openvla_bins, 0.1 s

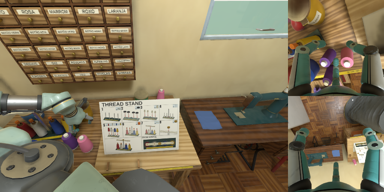R 456 110 69, 0 77 64, -82 -36 43, 142, tips 0 -82 147, 71 41 147, -71 41 147. L -347 151 666, -11 53 84, 98 -9 18, 62, tips 0 39 147, 34 -19 146, -34 -20 146. Base. Camera 1534, 0 -76 -65

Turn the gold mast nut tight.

128 128 128 128 128 128 255 128 128 128 128 128 128 128 128 128 130 134 119 116 131 126 111 128 128 128 128 128 128 128 128 128 128 128 128
